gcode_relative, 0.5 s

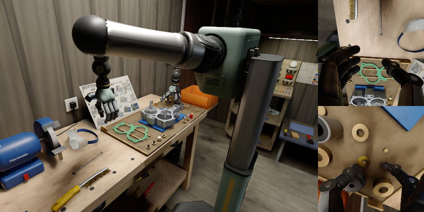R 546 -384 55, 3 2 -100, 77 64 3, 42, tips 0 -30 145, 23 103 129, 0 30 146, -23 102 129. L 451 370 232, -1 0 -100, 100 -1 -1, 42, tips 0 31 144, 23 -30 146, 0 -29 146, -23 -29 146. Base. Camera -198 833 632, 54 -74 -40, -80 -60 4

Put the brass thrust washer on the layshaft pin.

T1 G91 G1 X-8.2 Y-7.1 Z-2.7 A-1.0 B1.0 C0.0 S43.6
T2 G91 G1 X0.0 Y0.0 Z0.0 A0.0 B0.0 C0.0 S42.1
